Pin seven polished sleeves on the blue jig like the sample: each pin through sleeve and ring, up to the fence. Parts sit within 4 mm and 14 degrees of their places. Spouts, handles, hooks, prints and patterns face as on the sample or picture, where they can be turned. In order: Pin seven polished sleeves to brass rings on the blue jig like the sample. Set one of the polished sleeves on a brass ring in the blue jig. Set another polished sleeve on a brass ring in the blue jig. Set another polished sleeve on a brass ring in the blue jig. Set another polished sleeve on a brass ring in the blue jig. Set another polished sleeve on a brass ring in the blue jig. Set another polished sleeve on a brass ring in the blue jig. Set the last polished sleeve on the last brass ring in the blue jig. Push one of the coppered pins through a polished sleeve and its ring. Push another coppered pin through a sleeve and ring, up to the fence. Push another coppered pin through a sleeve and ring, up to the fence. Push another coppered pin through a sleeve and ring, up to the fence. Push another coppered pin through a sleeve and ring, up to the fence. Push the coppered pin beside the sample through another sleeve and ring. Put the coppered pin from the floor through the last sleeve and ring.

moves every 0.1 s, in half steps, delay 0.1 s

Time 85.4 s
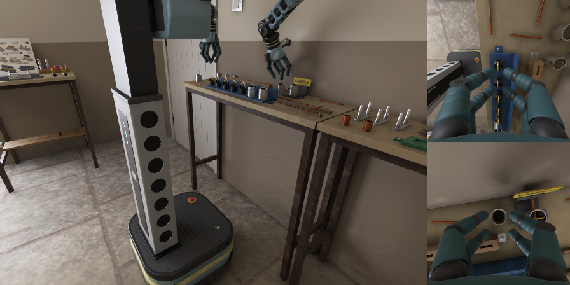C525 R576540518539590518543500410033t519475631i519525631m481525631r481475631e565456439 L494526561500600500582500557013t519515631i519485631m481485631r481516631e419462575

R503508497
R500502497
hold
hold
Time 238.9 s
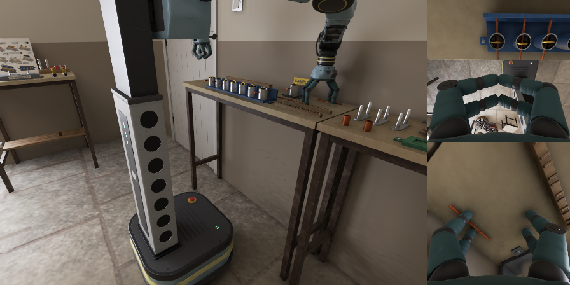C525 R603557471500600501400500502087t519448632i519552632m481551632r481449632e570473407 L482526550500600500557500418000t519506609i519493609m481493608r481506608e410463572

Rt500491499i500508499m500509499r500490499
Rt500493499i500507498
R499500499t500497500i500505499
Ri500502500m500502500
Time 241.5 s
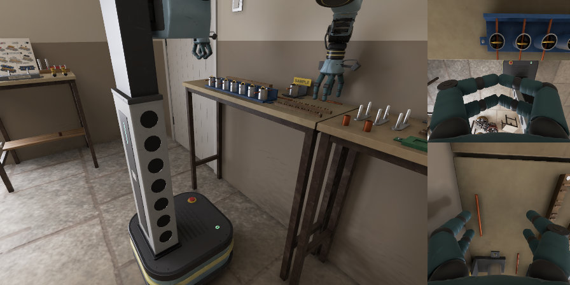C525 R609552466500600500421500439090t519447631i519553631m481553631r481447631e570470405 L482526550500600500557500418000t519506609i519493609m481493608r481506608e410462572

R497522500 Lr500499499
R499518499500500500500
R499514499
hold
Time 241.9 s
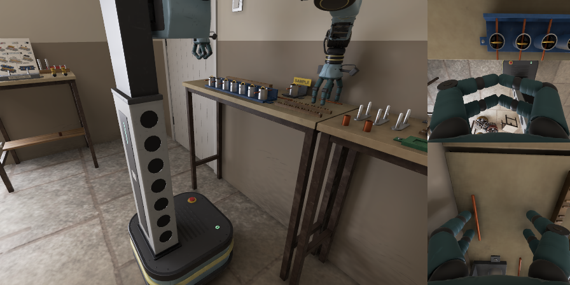C525 R608556466500600501420500440090t519447631i519553631m481553631r481447631e570472406 L482526550500600500557500418000t519506609i519493609m481493608r481506608e410462572

R496504499
R494500497
R490500493
R486498489 Lr500498499
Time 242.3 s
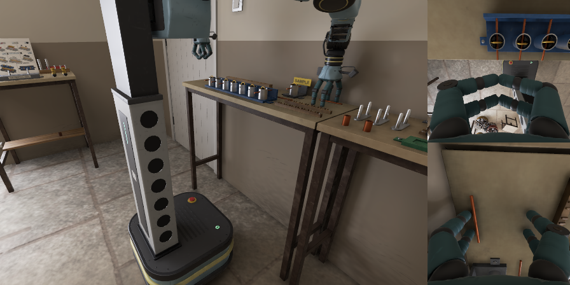C525 R608557466500600500421500439090t519447631i519553631m481553631r481447631e570472406 L482526550500600500557500418000t519506609i519493609m481493608r481506608e410462572

R482498484
R479498481
R479500481
R480500483
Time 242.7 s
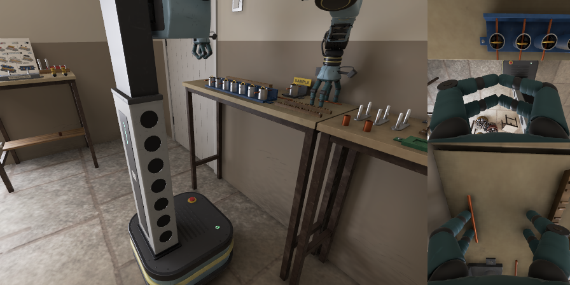C525 R606557464500600501421500439090t519447631i519553631m481553631r481447631e570472403 L482526550500600500557500418000t519506609i519493609m481493608r481506608e410462572

R485502487
R489502491
R496498496t500501501
R499494499r500502501
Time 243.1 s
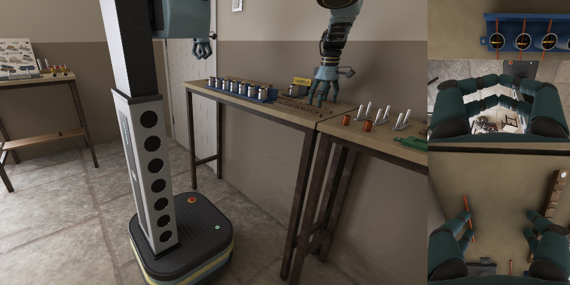C525 R603557462501600501421501439091t519446631i519553631m481553631r481446631e570471400 L482526550500600500557500418000t519506609i519493609m481493608r481506608e410462572

hold
hold
Rr500500499
Rr500499499
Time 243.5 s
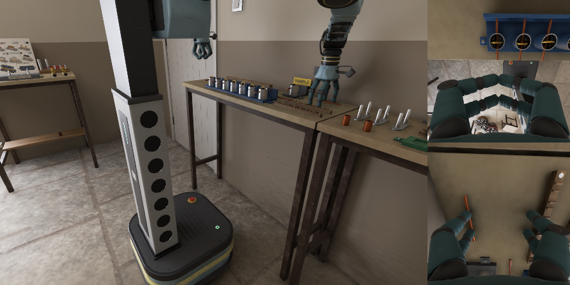C525 R603556462500600501421500439090t519447631i519553631m481553631r481447631e570471399 L483526550500600500557500418000t519506609i519493609m481493608r481506608e410462572

Rr500499500
hold
R500494500500502500500
R500486500500504500500
R500472500500514500500t500492500i500508500m500508500r500492500
R501456501500528500500
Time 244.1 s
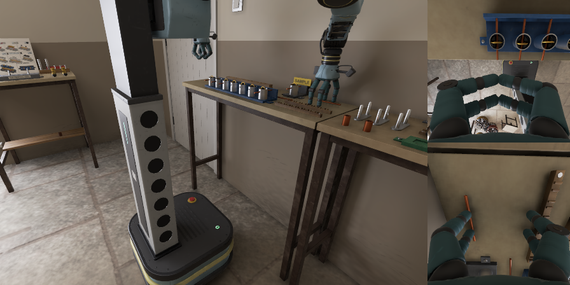C525 R603555462500600500420500440090t519447632i519553631m481553631r481447631e570471400 L483526550500600500557500418000t519506609i519493609m481493608r481506608e410462572

R503452503500548500500m500507500
R506462503500566500500
R507478504500578500500
R508490506500584500500e504494516
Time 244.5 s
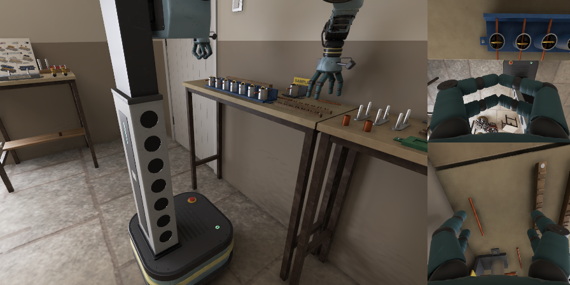C525 R604549463500600500408500460105t519439631i519561631m481561631r481439631e570468398 L482526550500600500557500418000t519506609i519493609m481493608r481506608e410462572

R508496509500588500500
R510498507500590500500
R508498506499590501500
R508498506499588501500
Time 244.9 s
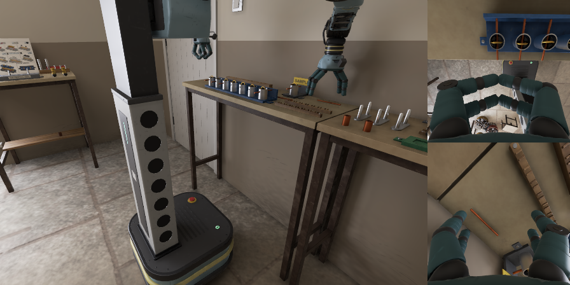C525 R606548464500600500400500509106t519439631i519561631m481561631r481438631e570468400 L483526550500600500557500418000t519506609i519493609m481493608r481506608e410462572

R508500506500588500500
R507500507500586500500
R506504506500578500500
R504510504500564500500
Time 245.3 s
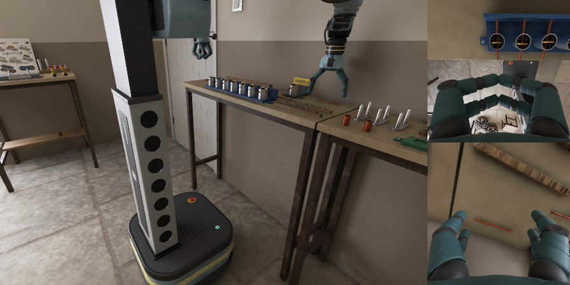C525 R607548465500600500414500551106t519439631i519561631m481561631r481438631e570468402 L482526550500600500557500418000t519506609i519493609m481493608r481506608e410462572

R501516501500544500500
R500520500501524499500
R500518500501510499500
hold
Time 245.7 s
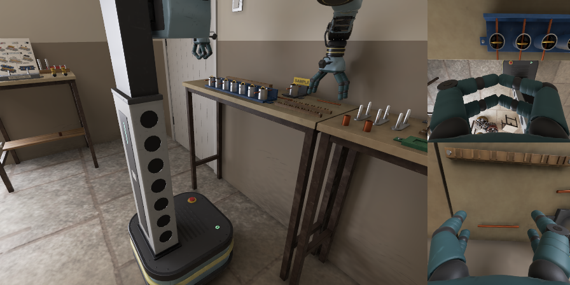C525 R608550466500600500438500579106t519439631i519561631m481561631r481438631e570470404 L482526550500600500557500418000t519506609i519493609m481493608r481506608e410462572

R499504499500502500500
hold
hold
hold
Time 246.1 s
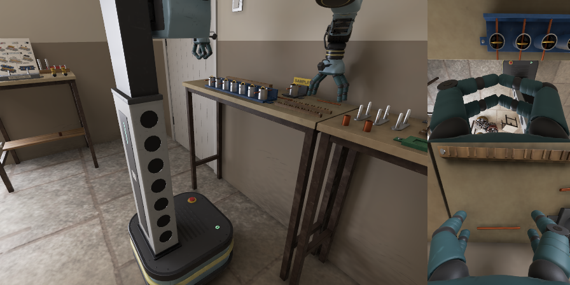C525 R608552466500600500440500580106t519439631i519561631m481561631r481438631e570470404 L482526550500600500557500418000t519506609i519493609m481493608r481506608e410462572

R506506503
R511514506
R511520506
R507524504
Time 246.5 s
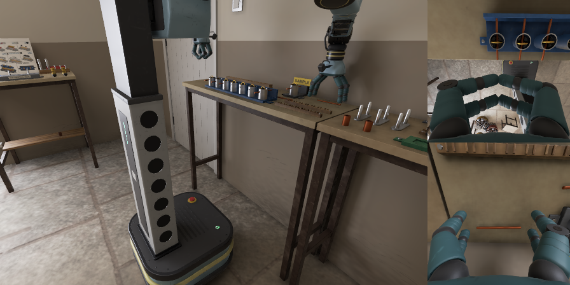C525 R609553467500600500440500580106t519439631i519561631m481561631r481438631e570471406 L482526550500600500557500418000t519506609i519493609m481493608r481506608e410462572

R503522503
R500518500
R499512499
R499508499
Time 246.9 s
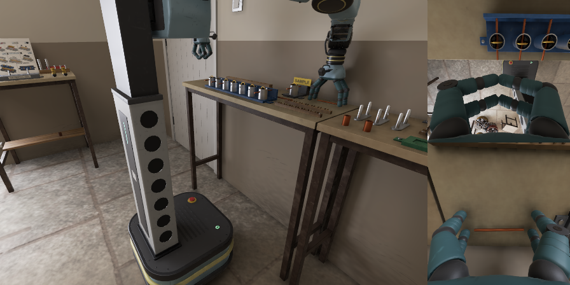C525 R610557467500600500440500580106t519439631i519561631m481561631r481438631e570473408 L482526550500600500557500418000t519506609i519493609m481493608r481506608e410462572

R499504499
hold
hold
Rt500504499i500494500m500495500r500505500
hold
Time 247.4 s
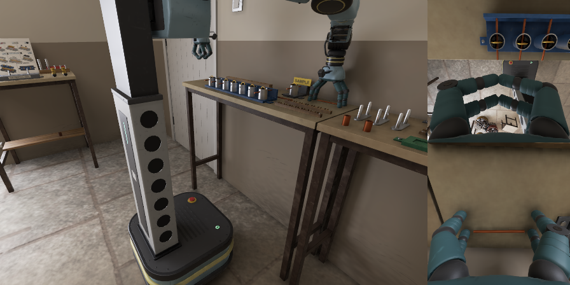C525 R610557467500600500440500580106t519439631i519561631m481561631r481439631e570473408 L482526550500600500557500418000t519506609i519493609m481493608r481506608e410462572

Rt500504500i500494500m500495500
Rt500505500i500495500m500495500r500505500
Rr500505500
Rt500504501i500495501m500496501r500504501
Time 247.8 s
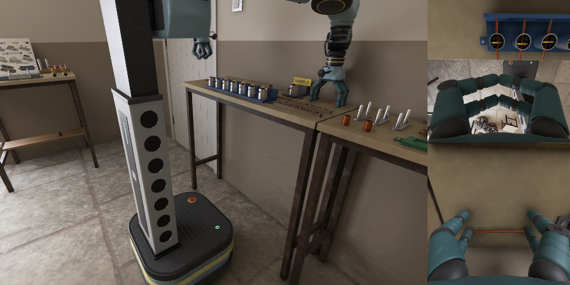C525 R610558467500600500440500580093t519445631i519554631m481555631r481444631e570473408 L482526550500600500557500418000t519506609i519493609m481493608r481506608e410462572

hold
R499500499500496500500
R499500499500490500500
R497500500500474500500
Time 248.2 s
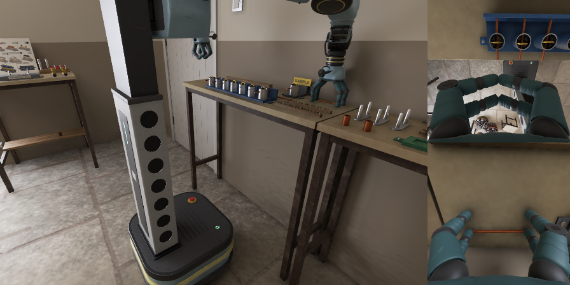C525 R610557467500600500439500579086t519447632i519550632m481554631r481445631e570473408 L482526550500600500557500418000t519506609i519493609m481493608r481506608e410462572

R494500503500456500500
R490500504500436500500
R484500507500422500500
R477500508500424500500e500494500
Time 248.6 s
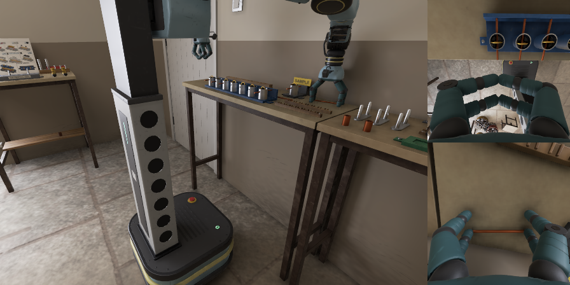C525 R609557468500600500420500560086t519448632i519550632m481554631r481444631e570473409 L482526550500600500557500418000t519506609i519493609m481493608r481506608e410462572

R473500510501432501500e501492501
R476500507501452501500
R482500504500470500500
Rt500498500i500503500m500499500r500501500
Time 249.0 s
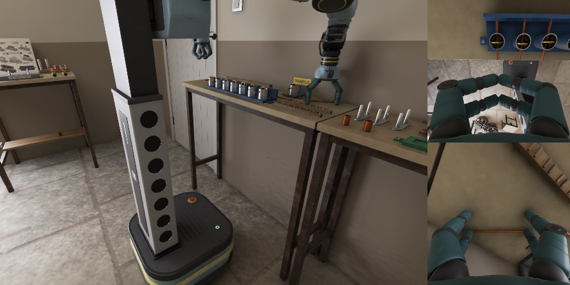C525 R606557469500600500404500528086t519447632i519550632m481554631r481444631e570472408 L482526550500600500557500418000t519506609i519493609m481493608r481506608e410462572

Rt500495500i500508500m500504500r500497500
Rt500492500i500511500m500507500r500495500
Rt500493499i500510499r500495500
Rt500495499i500508499
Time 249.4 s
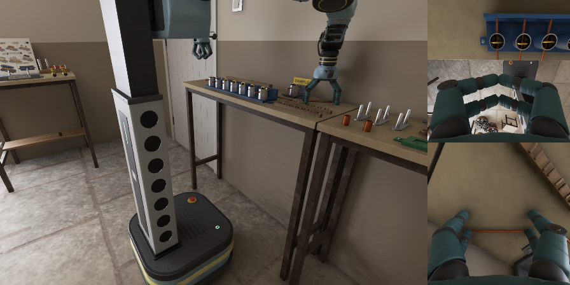C525 R605557470500600500403500524100t519441632i519558632m481559631r481441631e570472408 L482526550500600500557500418000t519506609i519493609m481493608r481506608e410462572

hold
Rt500499500i500501500
Rt500501500i500499500
hold
Rt500503501i500496501m500496501r500504501 Lr500499499
Rt500503501i500496501r500505501
Rm500496501
R499494499
R496486496501496501500r500501500
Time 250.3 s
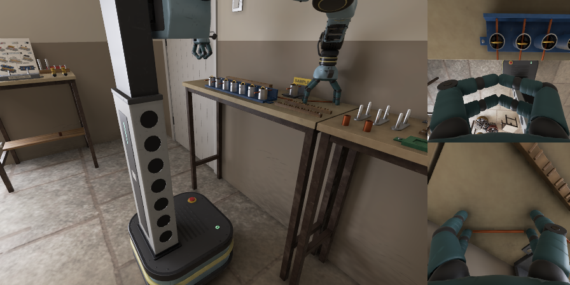C525 R605557470500600500403500524102t519441632i519559632m481559632r481442632e570472408 L482526550500600500557500418000t519506609i519493609m481493608r481507608e410462572

R487472493503486500500m500499500
R476458487501470499500t500498499i500503499m500504499r500496499 Lr500498499
R468458481501454499500m500504499
R472472483500460500500
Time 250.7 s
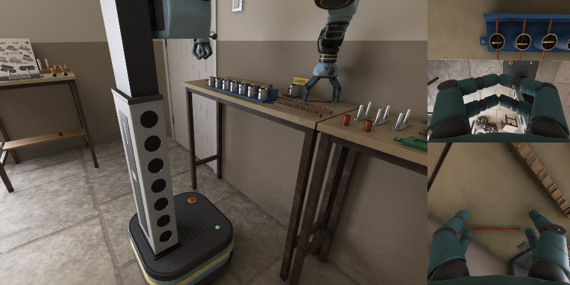C525 R604555469500600500402500520101t519441632i519558632m481557632r481443632e570470405 L483526550500600500557500418000t519506609i519493609m481493608r481507608e410462572

hold
hold
hold
hold
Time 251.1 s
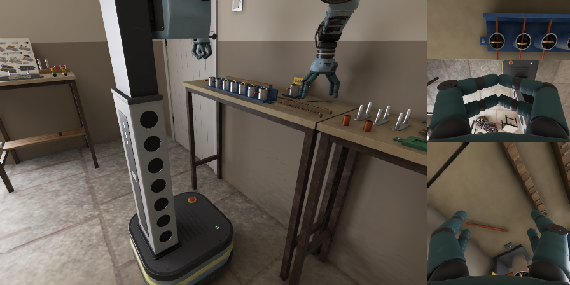C525 R600550467500600500400500500105t519439631i519561631m481561631r481439631e570468401 L482526550500600500557500418000t519506609i519493609m481493608r481506608e410462572

R494488497500498500500
R490480493500494500500
R479478487500486500500
R468484481500476500500
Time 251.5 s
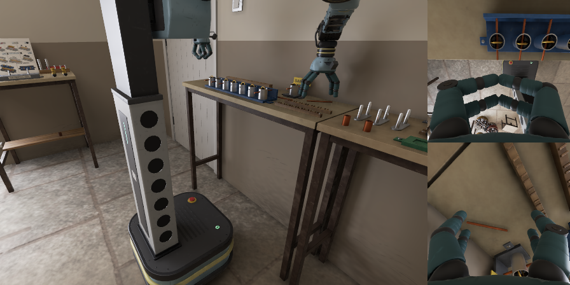C525 R600550467500600500400500499105t519439631i519561631m481561631r481439631e570468400 L483526550500600500557500418000t519506609i519493609m481493608r481506608e410462572

R458490477500468500500
R455496477500462500500t500506500i500494500m500495500r500506500
R458498477500458500500t500512500i500488500m500489500r500512500
R459500481500456500500t500512500i500488500m500489500r500512500
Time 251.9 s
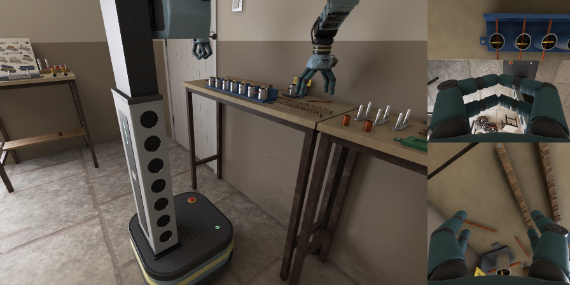C525 R595547464500600500401500486105t519440631i519561631m481561631r481439631e569467395 L482526550500600500557500418000t519506609i519493609m481493608r481506608e410462572

R466500486500456500500t500512499i500489500m500490500r500511500
R472500488500456500500t500512490i500489494m500490497r500511494
R480498494499456501500t500514486i500488489m500490492r500512489
R484498498499456501500t500515484i500483483m500488487r500517483
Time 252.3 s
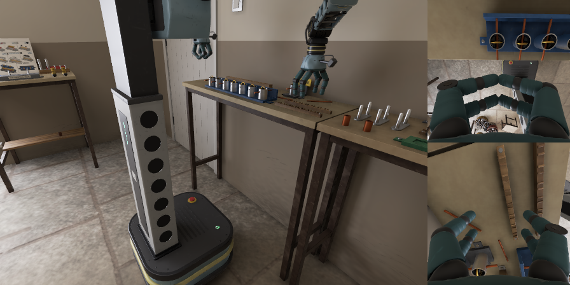C525 R588547461500600501408501461077t519455630i519548631m481549632r481452631e568466391 L482526550500600500557500418000t519506609i519493609m481493608r481506608e410462572

R491498503500456500500t500512487i500486484m500484483r500514484
R497500508500456500500t500509491i500489488m500487486r500511488
R504500513500456500500t500508495i500492492m500490489r500508492
R511500517500458500500t500510498i500492496m500492494r500508496
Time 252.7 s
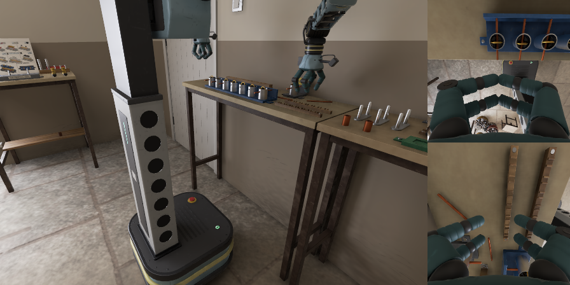C525 R586547461500600500423500437039t519474611i519529613m481530616r481471613e568466391 L482526550500600500557500418000t519506609i519493609m481493608r481506608e410462572

R518498521500458500500t500509499i500491498m500492496r500509498
R522498526501458499500t500505500i500491499m500490498r500509499e508496531
R529498530501456499500t500503500i500494499m500494499r500506499e510498541
R535500533501456499500i500496500m500495500r500504500e510500547
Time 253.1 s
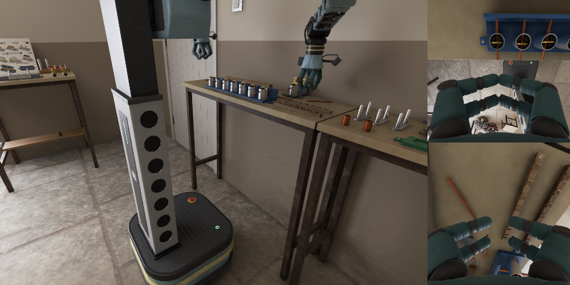C525 R588547464500600500438499421021t519483609i519521610m481522610r481479610e569467395 L483526550500600500557500418000t519506609i519493609m481493608r481506608e410462572

R541504539500456500500t500502499i500498499m500499499r500502499
R544512541501458499500t500502499i500498499m500499499r500502499
R542532537501464499500t499500500i500499500m500498500r500501500
R535548530501472499500t500499501
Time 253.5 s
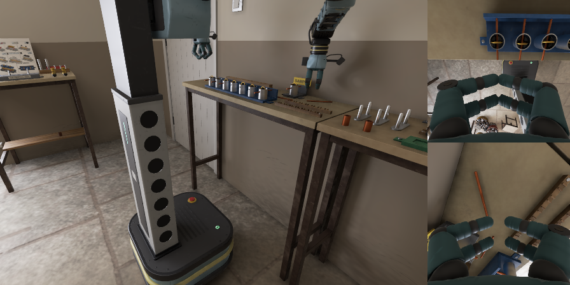C525 R595548471499600500463499407014t519486609i519515609m481517609r481485609e571467403 L482526550500600500557500418000t519506609i519493609m481493608r481506608e410462572

R524548519
R513538510500492497500
hold
hold
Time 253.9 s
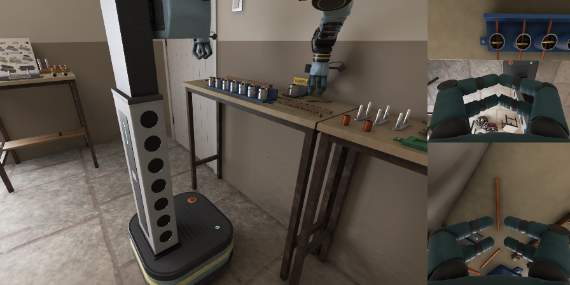C525 R601555475499600500475500403014t519485609i519515609m481515609r481485609e571471411 L483526550500600500557500418000t519506609i519493609m481493608r481506608e410462572

hold
hold
R499508499
R499516499
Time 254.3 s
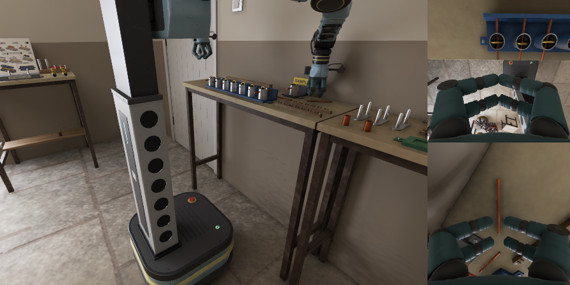C525 R601557475500600500475500403014t519485609i519515609m481515609r481485609e571472411 L482526550500600500557500418000t519506609i519493609m481493608r481506608e410462572

R499522499
R499524499
R499522499
R499518499
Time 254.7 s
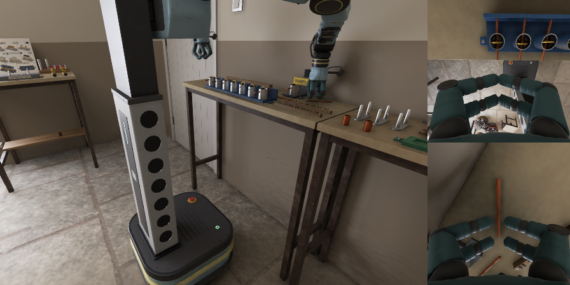C525 R601559476500600500475500403014t519485609i519515609m481515609r481485609e570474412 L482526550500600500557500418000t519506609i519493609m481493608r481506608e410462572

R499512499
R499508499
hold
hold
